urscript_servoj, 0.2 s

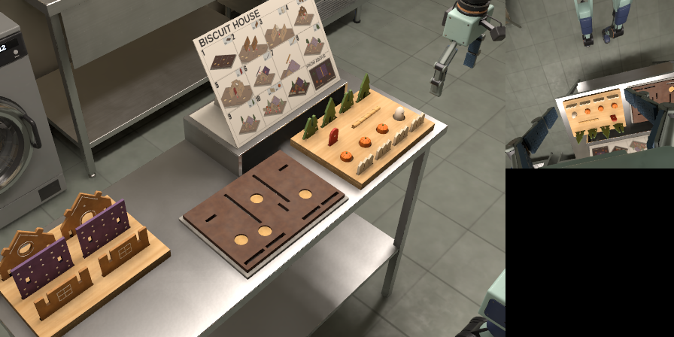R joints 5 11 -25 99 5 72 -31, 420 -199 327, 0 0 -100, 0 100 0, 138. Torso joints 412. Base. Camera -49 975 1196, 49 -52 -70, -73 -68 0
servoj([0.0858, 0.1873, -0.4408, 1.7233, 0.0846, 1.2494, -0.5472])
rq_move(0)
set_torso([0.412])
set_base([0.000, 0.000, 0.0000])

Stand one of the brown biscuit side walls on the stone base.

servoj([0.0836, 0.1863, -0.4399, 1.7240, 0.0825, 1.2494, -0.5434])
set_base([0.011, 0.013, -0.0018])
